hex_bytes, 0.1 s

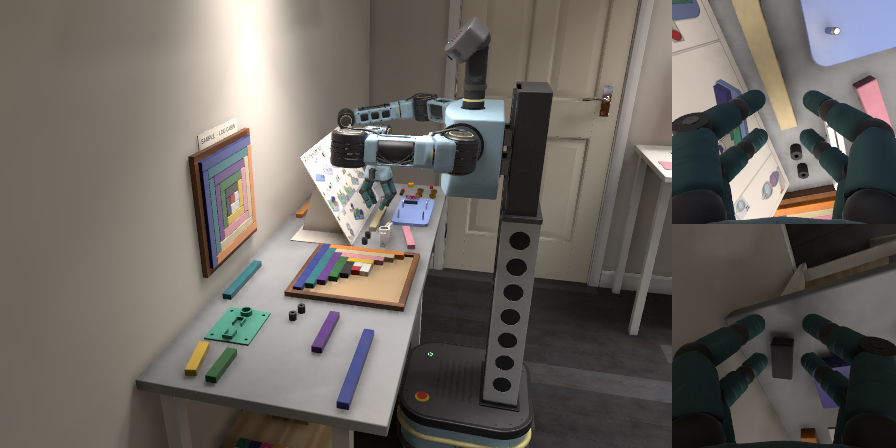R 5 635 2081, -12 99 8, 83 15 -54, 28, tips 19 -22 131, 19 22 131, -19 23 131, -19 -23 131. L 125 596 1610, 1 100 0, 84 0 -54, 28, tips 18 22 131, 19 -22 131, -19 -22 131, -19 22 131. Base. Camera 675, -1 38 92, 100 1 0

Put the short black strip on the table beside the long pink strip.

7EA7FA83E800800800BEF800800800800800800800800800800800800800800800800800800BE4800800800800800800800800800800800800800800800
